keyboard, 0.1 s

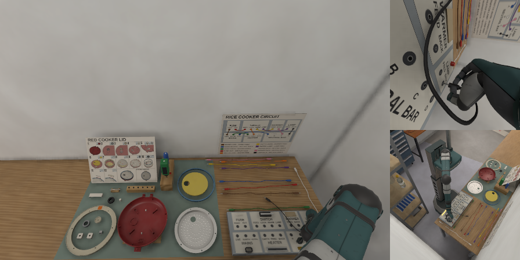R 645 972 379, 78 63 -5, 6 0 100, 0, tips 18 35 107, 19 55 109, 7 45 63. Base. Camera 1026, 0 66 75, 100 0 0

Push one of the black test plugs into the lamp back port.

> s1 x1
